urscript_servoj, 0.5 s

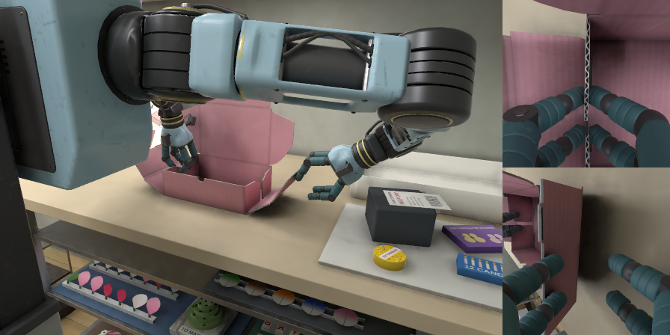R joints 80 79 -104 89 -33 62 -108, 446 -299 931, 8 79 -60, 7 -61 -79, 36, tips 18 -26 131, 19 26 131, -19 26 131, -19 -26 131. L joints 88 32 -104 107 -109 73 -12, 464 74 904, 22 -1 -98, -3 -100 0, 0, tips 19 6 131, 19 -6 131, -19 -6 128, -19 8 129. Torso joints 725. Base. Camera -280 -494 1223, 85 41 -33, 43 -90 1
servoj([1.3925, 1.3702, -1.8187, 1.5556, -0.5714, 1.0897, -1.8927]) # right
rq_move(173) # right
set_thumb([0.018, -0.026, 0.131]) # right
set_index([0.019, 0.026, 0.131]) # right
set_middle([-0.019, 0.026, 0.131]) # right
set_ring([-0.019, -0.026, 0.131]) # right
servoj([1.5333, 0.5518, -1.8188, 1.8679, -1.9067, 1.2726, -0.2031]) # left
rq_move(255) # left
set_thumb([0.019, 0.006, 0.131]) # left
set_index([0.019, -0.006, 0.131]) # left
set_middle([-0.019, -0.006, 0.128]) # left
set_ring([-0.019, 0.008, 0.129]) # left
set_torso([0.725])
set_base([0.000, 0.000, 0.0000])

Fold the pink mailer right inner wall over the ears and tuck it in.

servoj([1.2445, 1.2455, -1.7794, 1.5581, -0.3310, 1.0113, -2.0454]) # right
rq_move(172) # right
set_index([0.019, 0.027, 0.132]) # right
set_middle([-0.019, 0.027, 0.131]) # right
set_ring([-0.019, -0.027, 0.131]) # right
servoj([1.5264, 0.5463, -1.8213, 1.8522, -1.8970, 1.2704, -0.2148]) # left
set_thumb([0.019, -0.017, 0.117]) # left
set_index([0.019, 0.031, 0.101]) # left
set_middle([-0.019, 0.007, 0.122]) # left
set_ring([-0.019, -0.003, 0.123]) # left
set_base([0.000, 0.000, -0.0001])
